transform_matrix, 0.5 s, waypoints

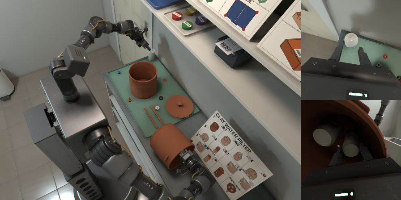R 433 -287 151, -6 99 -9, -19 7 98, 51. L 736 496 160, 52 1 -85, 2 -100 0, 47. Base. Camera 30 -645 1317, 32 49 -81, 85 -53 1
right matrix: -0.979 -0.193 -0.060 0.433 -0.076 0.073 0.994 -0.287 -0.187 0.979 -0.086 0.151; gripper: 0.051
left matrix: 0.853 0.020 0.522 0.736 0.016 -1.000 0.011 0.496 0.522 -0.001 -0.853 0.160; gripper: 0.047
base: 0.000 0.000 0.000

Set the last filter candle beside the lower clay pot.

right matrix: -0.980 -0.190 -0.061 0.433 -0.075 0.070 0.995 -0.287 -0.184 0.979 -0.083 0.151; gripper: 0.041
left matrix: 0.853 0.018 0.521 0.776 0.015 -1.000 0.011 0.497 0.522 -0.001 -0.853 0.090; gripper: 0.072
